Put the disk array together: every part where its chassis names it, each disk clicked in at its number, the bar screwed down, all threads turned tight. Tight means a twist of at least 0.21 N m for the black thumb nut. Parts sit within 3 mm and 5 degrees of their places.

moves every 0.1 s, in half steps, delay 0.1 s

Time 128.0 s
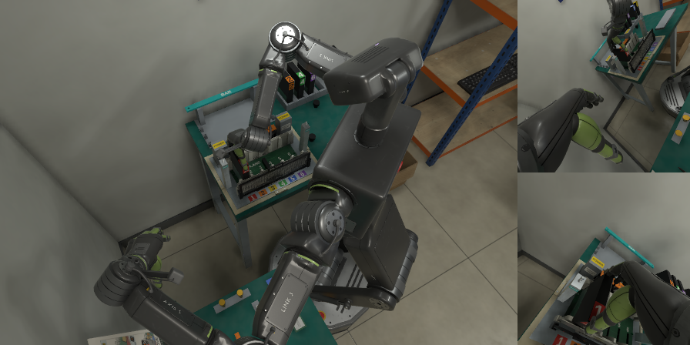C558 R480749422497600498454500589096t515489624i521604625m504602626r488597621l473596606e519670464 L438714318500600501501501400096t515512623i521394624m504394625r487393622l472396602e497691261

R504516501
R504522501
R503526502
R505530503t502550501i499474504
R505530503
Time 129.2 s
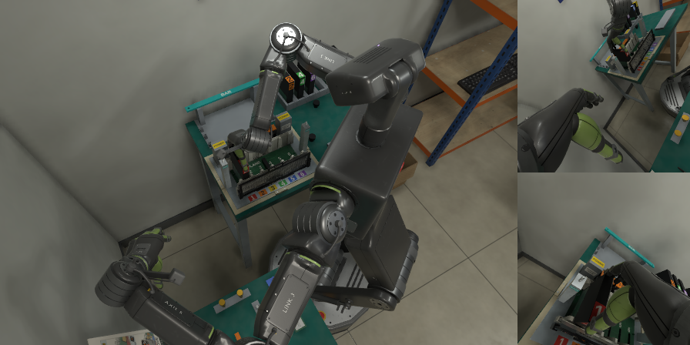C558 R480750422496600498454500589096t514489623i521604625m504602625r488597621l473596606e519670463 L439714318500600501501501400096t515512623i521394624m504394625r487393622l472396602e497691261

Rt500499499i500501499m500501500r500501500
Rt500497498i500504498m500503500r500504500l500503499
Rt500496497i500506497m500506499r500506500l500504498
Rt500494496i500510495m500510497r500515497l500510494
Rt500496498i500511494
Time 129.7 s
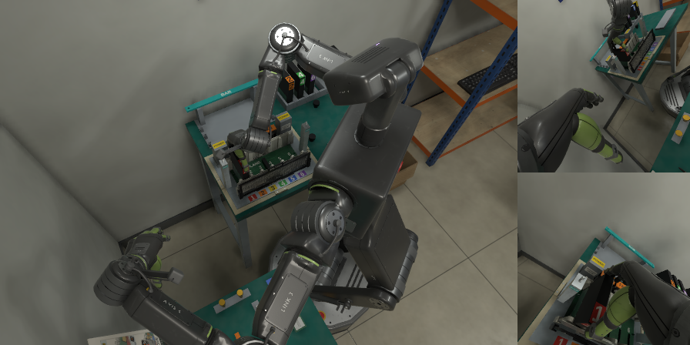C558 R480751422497600498454500589096t514484620i521606624m504606625r488602622l473599605e519670463 L438714318501600501501501400096t515512623i521394624m504394625r487393622l472396602e497691261

Rt501499500i500511493r500508497
R504496501i500503497
R503476502i500498500l499504497
R504456505
R510446521
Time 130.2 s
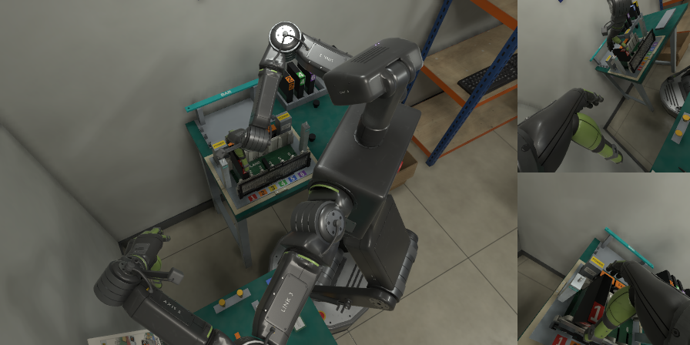C558 R480748422497600498454500589096t515482620i521613620m504613622r488613618l473605602e520669464 L438714318500600501501501400096t515512623i521394624m504394625r487393622l472396602e497691261

R521448541i500499501l499504497
R532456570
R542468591
R549482606501500498500l499504497
R551490610
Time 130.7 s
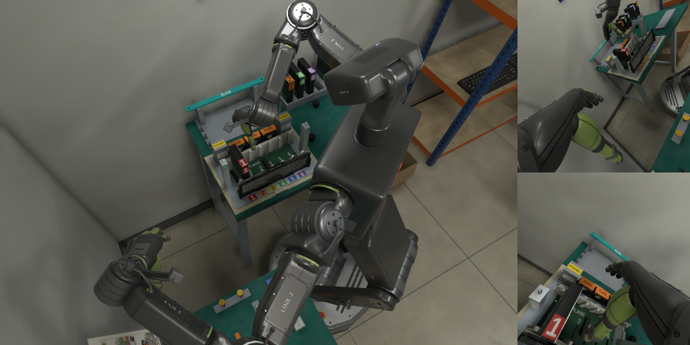C558 R487737438497600498454500589096t515482620i521612621m504613622r488613618l473606601e532661477 L438714318501600501501501400096t515512623i521394624m504394625r487393622l472396602e497691261

R550498611e598496573
R550504609l499504497e603502565
R550506609503500499500e608510558
R551510610e612518549
R550510609l499504497e616526542
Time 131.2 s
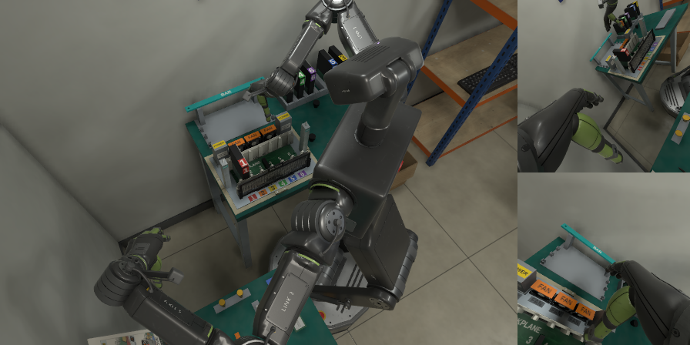C558 R502738470498600499454500589096t515482620i521612621m504613622r488613618l473607600e565662499 L438714318501600501501501400096t515512623i521394624m504394625r487393622l472396602e497691261

R550514609e624548538
R550516609e620556526
R551518610501500498500e618560515
R551518610e607554502
R550518609
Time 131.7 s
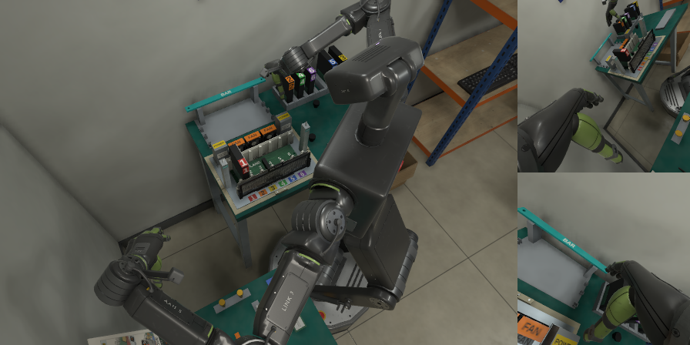C558 R513742497499600499453501588096t515482620i521612621m504613622r488613618l472608600e591673505 L438714318500600501501501400096t515512623i521394624m504394625r487393622l472396602e497691261

R545518601503500499500
R543518590
R533514568
R524508547
R512502525
